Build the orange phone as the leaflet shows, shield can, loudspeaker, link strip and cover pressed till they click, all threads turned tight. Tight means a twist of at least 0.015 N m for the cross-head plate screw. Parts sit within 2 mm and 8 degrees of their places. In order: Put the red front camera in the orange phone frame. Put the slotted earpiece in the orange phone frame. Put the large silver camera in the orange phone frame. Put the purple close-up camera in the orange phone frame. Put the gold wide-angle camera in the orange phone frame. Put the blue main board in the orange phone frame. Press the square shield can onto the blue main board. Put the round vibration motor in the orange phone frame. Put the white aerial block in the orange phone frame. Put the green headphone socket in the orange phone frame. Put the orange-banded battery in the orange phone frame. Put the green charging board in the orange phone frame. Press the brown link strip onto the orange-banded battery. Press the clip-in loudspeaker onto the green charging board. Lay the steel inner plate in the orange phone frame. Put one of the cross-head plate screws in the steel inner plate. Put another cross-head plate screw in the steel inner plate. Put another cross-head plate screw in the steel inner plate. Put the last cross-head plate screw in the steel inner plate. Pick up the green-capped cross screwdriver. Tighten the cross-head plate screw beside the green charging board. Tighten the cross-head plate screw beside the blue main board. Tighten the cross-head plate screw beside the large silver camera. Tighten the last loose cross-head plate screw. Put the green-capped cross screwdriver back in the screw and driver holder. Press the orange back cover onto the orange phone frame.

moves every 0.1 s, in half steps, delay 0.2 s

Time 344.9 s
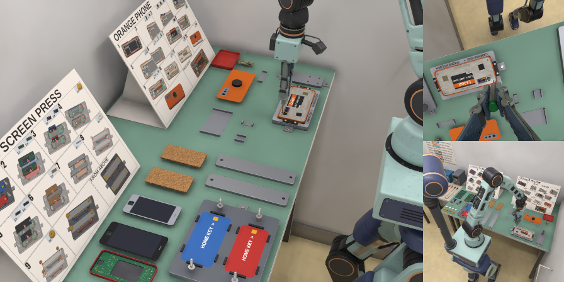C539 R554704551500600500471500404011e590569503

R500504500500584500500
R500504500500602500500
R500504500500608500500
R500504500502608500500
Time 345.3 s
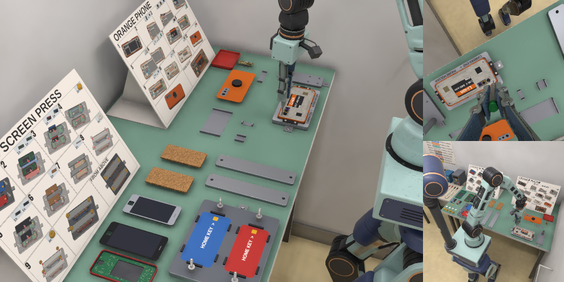C539 R554705551500600500438500422011e588570502

R500504500502606500500
R500504500500606500500
R500504500500606500500
R500504500502608500500
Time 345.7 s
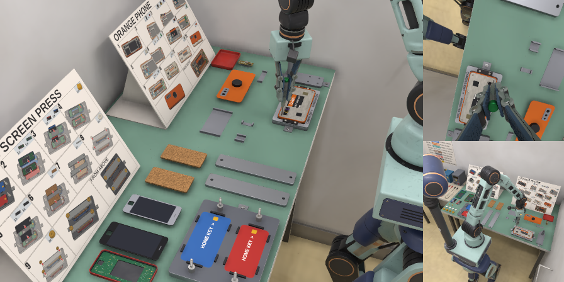C539 R554705551500600500400500490011e583570499

R500504498502608500500
R500504500502608500500
R500504500500608500500
R500504500500608500500
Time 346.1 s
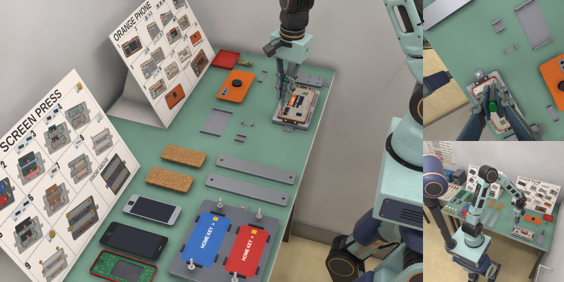C539 R554705551500600500423500564011e579571495

R500504500500608500500
R500504500502606498500
R500502500502598498500
R502498500500562500500
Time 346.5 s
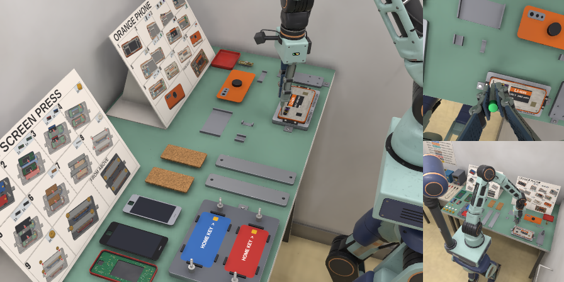C539 R554705551499600500493500600011e573574491

R502492500500516500500
R500492500500460500500
R498496500500416500500
R500498500500400498500
